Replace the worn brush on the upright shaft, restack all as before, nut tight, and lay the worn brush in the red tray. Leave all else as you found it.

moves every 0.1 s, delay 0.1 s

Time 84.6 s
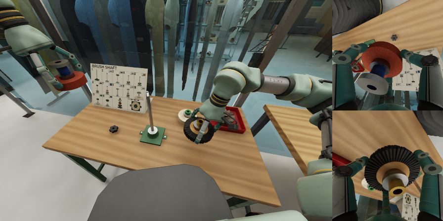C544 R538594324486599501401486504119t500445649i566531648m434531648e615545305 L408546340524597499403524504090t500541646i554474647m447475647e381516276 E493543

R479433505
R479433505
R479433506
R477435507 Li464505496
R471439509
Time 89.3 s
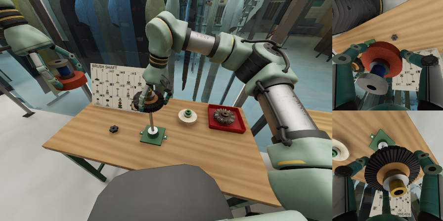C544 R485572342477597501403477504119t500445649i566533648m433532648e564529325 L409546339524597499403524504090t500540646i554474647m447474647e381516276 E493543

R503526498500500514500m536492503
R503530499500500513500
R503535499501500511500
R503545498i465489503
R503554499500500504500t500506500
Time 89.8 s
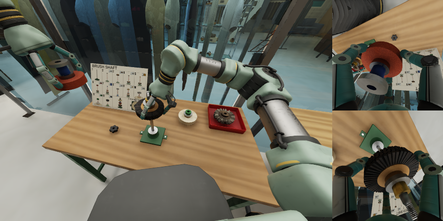C544 R485587342460592503408460503118t500448649i566533648m433533648e576549327 L409546339524597499403524504090t500540646i554474647m447474647e381516276 E493543

R503560498
R503562498i465490503
R503557498
R503550498
R503538499i464490503
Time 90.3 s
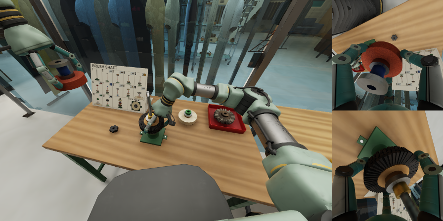C544 R485610341459591502409459504117t500448649i566533648m433533648e578563326 L409546339524597499403524504090t500540646i554474647m447474647e381516276 E493543

R503528499t500504500i473492504m527493504 Li463504496
R503516498t500501500i491497502m509498502
Rt500499500i501500500m499500500
Rt500498500i502501500m499501500
Rt500496501i503501501m498501501
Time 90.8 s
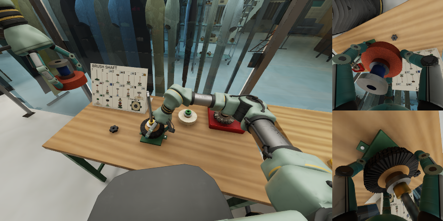C544 R485620341459591502409459504121t500448649i567534648m431535647e578571324 L409546339524597499403524504090t500540646i554474647m447474647e381516276 E493543

R502499499t500495501i503501500m498501500
Rt500477499i509508495m491508494
Rt500476497i508508494m490510492
Rt500479496i505507496m492509494
Rt500489497i499502500m499503499
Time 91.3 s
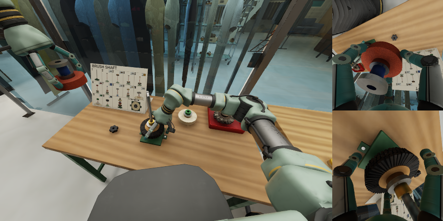C544 R485620341459591502409459504142t500422647i576542643m421544641e578571324 L408546339524597499403524504090t500540646i554474647m447474647e381516276 E493543

Rt500494498m504499503
Rm506497504
hold
hold
Rt500499500
hold
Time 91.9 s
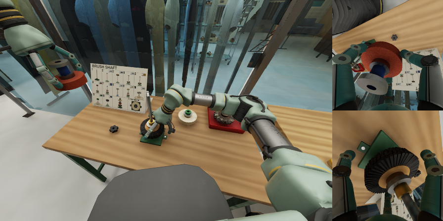C544 R485620341459591502409459504142t500414645i574542645m426543645e578571324 L408546339524597499403524504090t500540646i554474647m447474647e381516276 E493543

Lm537503496
Lm537503495
R501497499 L503498498
R501488499 L510498498m537504495
R503478499 L521498499
R512470499 L536498500
R526470498 L549498501
R544473498 L559498501e518507524
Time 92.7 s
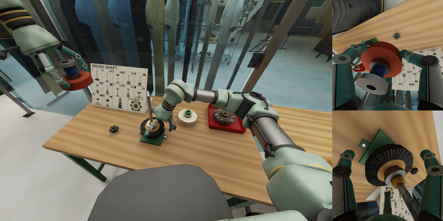C544 R488612341459591502409459503142t500415645i574542645m426542645e581566324 L418546340524597499403524504090t500540646i554474647m447473647e383517279 E493543

R558478499500500499500t500506501i497499502m504498502 L564498501
R564483508499502496500t500507501i496498502m505497502 L565498500
R563488518498505492500i496498502 L564498501
R555493533497508487500i496498501m504498501 L563499500
R547498543497510483500t500503500i495498500m504498500 L563499501t500500499
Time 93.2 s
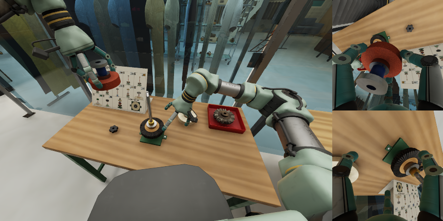C544 R511606345464593502407464507142t500421646i571540647m430540647e596561319 L442547341524597499403524504090t500540646i554474647m447473647e390519288 E493543

R541502550497511481500t500501500i498499500m501500500 L563499501
R538503552497512480500t500506502i492496503m508495503 L562499501
R536506550497512481500t500501500i499499500m501499500 L558500500t500493499i468513496m531514496
R533509545497511482500t500507502i490494502m510494502 L552502500
R523516532499508487500t500513503i482489503m518490503 L536506499m532513496
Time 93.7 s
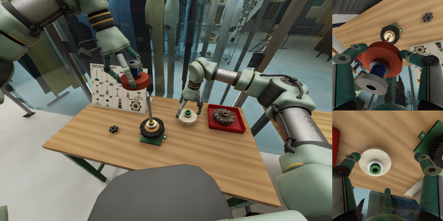C544 R529608367490600501403490524132t500426647i564537648m436536648e591551321 L469547342524597498403524504090t500540645i554475647m446475647e406519299 E493543

R513519518500505492500t500498500i503502499m497502499 L521511499m533510496
R504516506t500494498m492505497 L508510499t500492498m533509496
Li468510496
hold
Lm533509496
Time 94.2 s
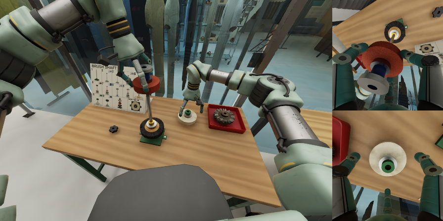C544 R534614373500600500405500530134t500425647i565537648m435537647e585551323 L477551342524597499403524504089t500541646i554476647m446476647e412521303 E493543

Ri501500499
Li468509497m533508496
hold
L498498498
R499498499 L496498498
R498498499 L495499497
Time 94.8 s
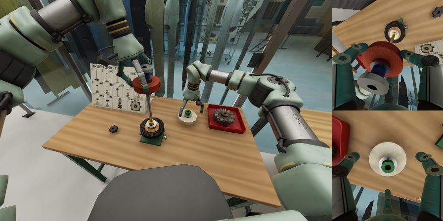C544 R534614373500600500405500530136t500424647i566538647m434538646e585551323 L477551342524597499403524504089t500540645i554476647m446476647e412521303 E493543

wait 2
Lm533508496
hold
Li467509497
L500498499
L500500499
L501502499
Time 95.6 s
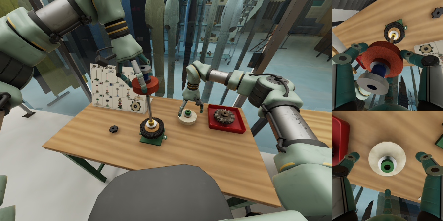C544 R534614374500600500405500530136t500424647i566538647m434538646e584551324 L476552342524597499403524504089t500540645i554476647m447476647e411522302 E493543

L501503498i467508497m534508496
L501503498m534507496
L500503498
L499503499
L499503499i466508496
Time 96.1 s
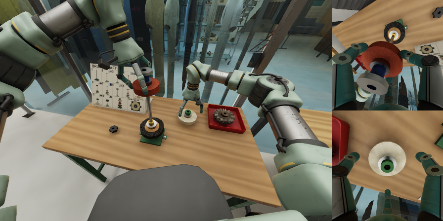C544 R534614374500600500405500530136t500424647i566538647m434538646e584551324 L476554342524597499403524504089t500540645i555476647m447475647e410523303 E493543

L499503499
Lt500493499
hold
L500498498i465508496
Lm534508496
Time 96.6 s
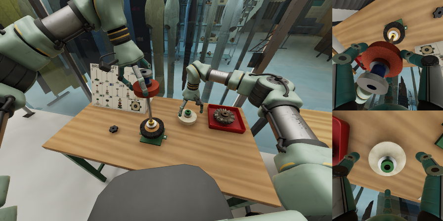C544 R534614374500600500405500530136t500424647i566538647m434538646e584551324 L476555342524597499403524504089t500540646i555475647m447475647e410524303 E493543

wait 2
R500508498 L500507498
R500518499 L500517498
R501531499 L499528499t500494499i465507496
R501535499 L499532499
R500534499 L499535499500500496500
